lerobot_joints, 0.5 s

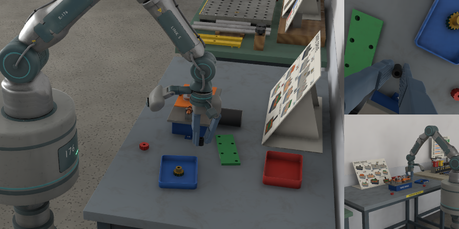R joints -8 39 104 -1 38 -103, 568 69 46, -2 -1 -100, -93 -36 2, 16. Torso joints 208. Base. Camera 867 -1450 941, -22 86 -46, 97 25 2
{"j1.pos": -7.6, "j2.pos": 39.4, "j3.pos": 103.9, "j4.pos": -1.0, "j5.pos": 37.7, "j6.pos": -102.8, "grip.pos": 18, "t1.pos": 208.4, "forward.pos": 0.0, "left.pos": 0.0, "turn_left.pos": 0.0}

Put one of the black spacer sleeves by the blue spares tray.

{"j1.pos": -7.0, "j2.pos": 42.7, "j3.pos": 103.9, "j4.pos": -1.5, "j5.pos": 34.1, "j6.pos": -103.9, "grip.pos": 0, "t1.pos": 208.5, "forward.pos": 0.0, "left.pos": -0.2, "turn_left.pos": 0.0}
